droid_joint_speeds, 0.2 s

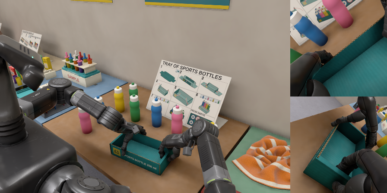R joints 61 44 -53 90 104 -78 -60, 472 -148 40, -1 14 -99, -11 98 14, 3, tips 15 45 121, 24 63 125, 7 63 125, -10 43 56, -22 42 51. L joints 90 23 -96 115 46 -89 98, 454 18 46, 0 0 -100, -100 -5 0, 96, tips 14 24 116, 20 -120 115, 4 -117 119, -13 -116 116, -28 -110 98. Torso joints 242. Base. Camera -103 -510 699, 68 56 -48, 61 -79 -4

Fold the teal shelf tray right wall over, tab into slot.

[-0.18, 0.03, 0.17, -0.11, 0.29, 0.06, -0.28, 1.00, 0.000, 0.000, 0.000, 0.000, 0.000, 0.000, 0.002, -0.003, -0.006, 0.000, 0.000, 0.000, 0.000, 0.000, 0.000, 0.00, 0.00, 0.00, 0.00, 0.00, 0.00, 0.00, 0.00, 0.000, 0.000, 0.000, 0.000, 0.000, 0.000, 0.000, 0.000, 0.000, 0.000, 0.000, 0.000, 0.000, 0.000, 0.000, 0.000, 0.000, 0.000, 0.00]
